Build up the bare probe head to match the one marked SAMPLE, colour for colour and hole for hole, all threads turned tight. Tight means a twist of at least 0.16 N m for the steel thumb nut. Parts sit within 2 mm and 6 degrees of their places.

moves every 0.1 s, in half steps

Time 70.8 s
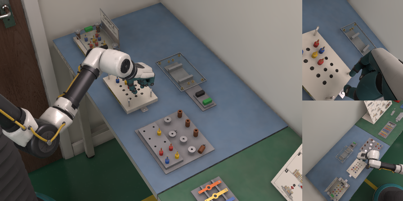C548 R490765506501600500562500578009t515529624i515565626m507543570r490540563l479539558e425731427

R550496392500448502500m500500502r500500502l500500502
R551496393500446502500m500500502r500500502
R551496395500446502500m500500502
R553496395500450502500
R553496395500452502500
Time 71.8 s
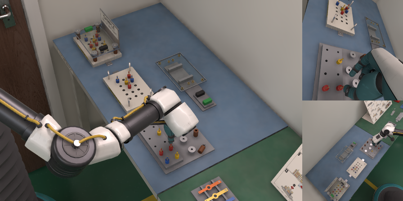C548 R515765459500600500493500600010t515529624i515565626m506544574r490540566l478539560e456695393

R500514492500496500500
hold
hold
hold
hold
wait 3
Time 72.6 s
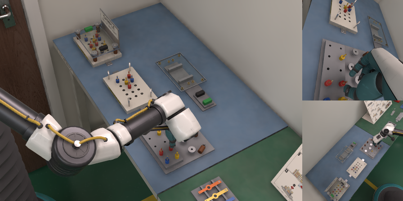C548 R516768457500600500490500599010t515529624i515565626m506544574r490540566l478539560e455696394

R497494503
hold
hold
hold
R498516499
R498534499
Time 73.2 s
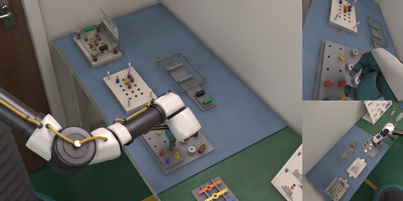C548 R516769457500600500490500599010t515529624i515565626m506544574r490540566l478539560e455697394

R498546499
R498538500500498498500
R498524500
hold
hold
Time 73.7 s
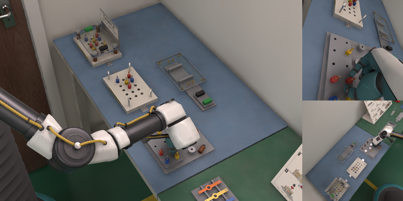C548 R516777457500600500489500599010t515529624i515565626m506544574r490540566l478539560e453703399

hold
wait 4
Rt500504500i500495500
hold
Ri501494500
Rt500503501i501494500
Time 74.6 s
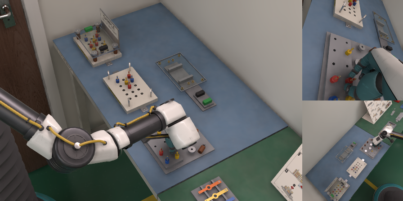C548 R516777456500600500489500599005t515533624i515561626m506544574r490540566l478539560e453703399

Rt500503501i501494500
R498496499t500504500i500500499
R498496499i500495498
Rt500507497i501491497m500500498r500500498l501500498
Rt501510496i502486496m500500497r500500497
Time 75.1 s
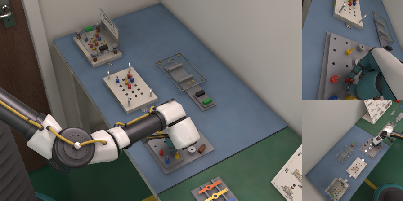C548 R516777456500600500489500599002t515535625i516559626m506544574r490540566l479539560e453703399

Rt501510496i503486495m500500497l501500497
R498484500i502486495m500500497r500500497l501500497
R498464499m500500497r500500497
R495440503t501511497i502488496m500500497l500500498
R487420515m500500497r500500497l500500498
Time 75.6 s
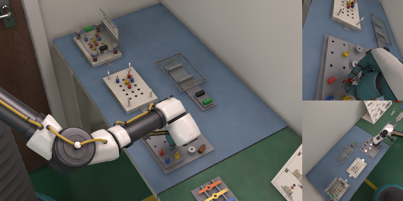C548 R516772456500600500489500599001t515534624i516557625m507544569r490540561l479539555e455699396

R471428542t501510497i502490497m500500497l500500498
R453456571500498502500t500506498i500494498m500500497r500501497l500501498
R440486592t500505498i500495498r500501499
R436494602500496500500t500505499r500502500
R436496602500496500500m500500501
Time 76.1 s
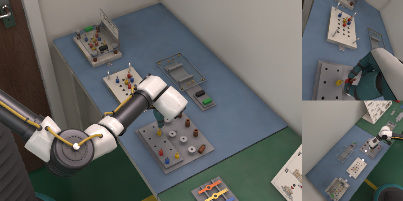C548 R507763470500600500488500599002t515534624i516558626m507544565r490541558l478540553e453701396

R438496601502496500500l500500501
R437498599502496500500
R437498599500496500500
R435498600500496500500
R435496600500496500500
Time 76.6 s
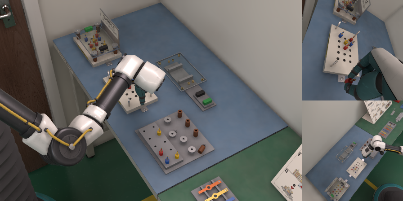C548 R490763497500600500484500599002t515534624i516558626m507544566r490542559l478540554e444718415

R435496600500496498500
R437496599500496498500
R443510589
R452530573500498500500
R466548549
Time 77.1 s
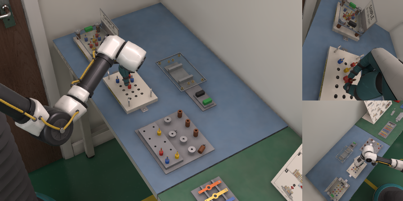C548 R476765520500600500481500598002t515534624i516558626m507544566r490542559l478540554e431727438

R483550523
R495538503
R497518497
hold
hold
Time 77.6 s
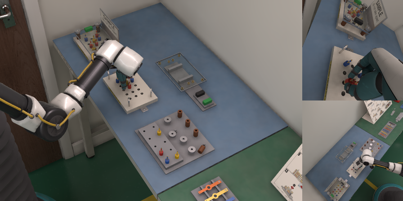C548 R475774523500600500481500598002t515534624i516558626m507544566r490542559l478540554e427728442

R498496500
hold
R498500500
R500504500
R498508500
R498508500
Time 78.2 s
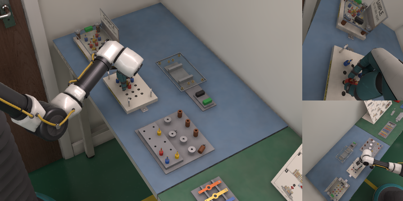C548 R475775523500600500481500598002t515534624i516558626m507544566r490542559l478540554e427728442

R498508500
R498508500
R496508501
R496508501
hold
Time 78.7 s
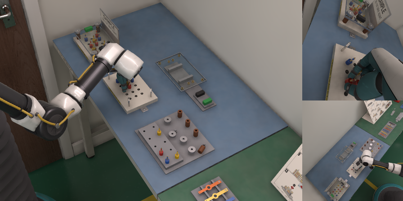C548 R475778523500600500481500598002t515534624i516558625m507544566r490542559l478540554e427728443

hold
hold
Rt501504499i501496499
Rt500501500i500499500
Rt500499500i500501500
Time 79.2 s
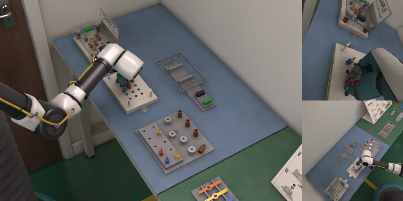C548 R475778523500600500481500598003t515534625i516559626m507544566r490542559l478540554e427728443

Rt500497500i500503500
Rt500497500i500503500
hold
Rt500499500i499502500m500500502r500500502l500500502
Rm500498504r500498503l500500503
R498494499m500499504r500498504
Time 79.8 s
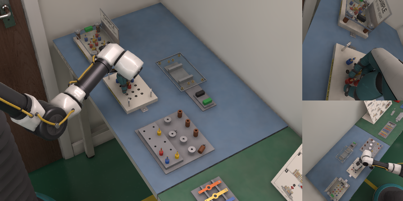C548 R475778523500600500481500598007t515531625i516562626m507544567r490542560l478540555e427728443

R498478499m500499504r500498503
R500456498r500500502l500500502
R505432488500504500500m500500502r500500502
R514424474500512500500m500500502r500500502
R532444445500530500500r500500502
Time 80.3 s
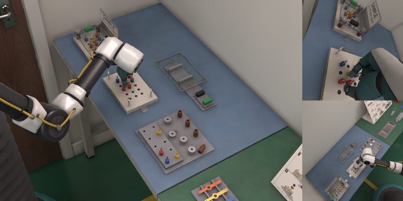C548 R476767521500600500485500599007t515531625i515563626m507543573r490540565l478540558e429728439

R547472421500546500500m499501502l501499501
R556492405500558500500
R557496402500564500500l501499501
R556498405500568500500
R558498404500570500500
